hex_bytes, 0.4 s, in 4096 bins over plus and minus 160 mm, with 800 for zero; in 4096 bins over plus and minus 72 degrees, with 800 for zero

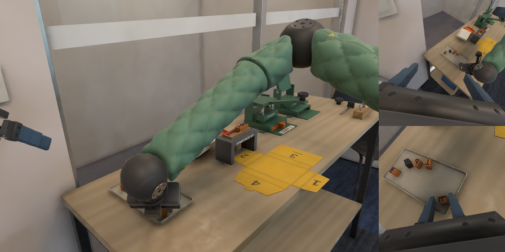R -89 449 586, 4 80 60, 100 0 -6, 32. L -298 179 424, 15 63 76, 97 4 -22, 110. Camera 478, -2 37 93, 100 4 0

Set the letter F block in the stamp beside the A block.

80B804800800800800FFF800800800800800800000
